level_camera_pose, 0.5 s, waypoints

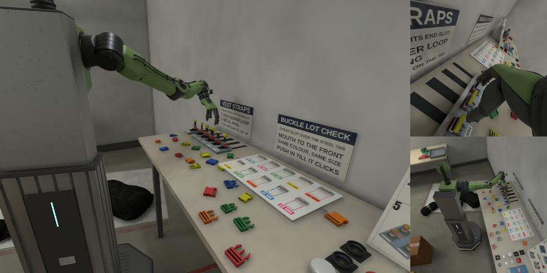R 45 299 1199, 1 100 3, 56 2 -83, 80, tips 15 -1 125, 23 92 126, 6 94 125, -10 41 66. Base. Camera 439, 0 32 95, 100 -1 0
R511575550501600503556502417080t500500500i500500500m500500500r500500500 B500500500

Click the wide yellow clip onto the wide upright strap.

R504573566488599504590512459043t500520500i500483500m500477500
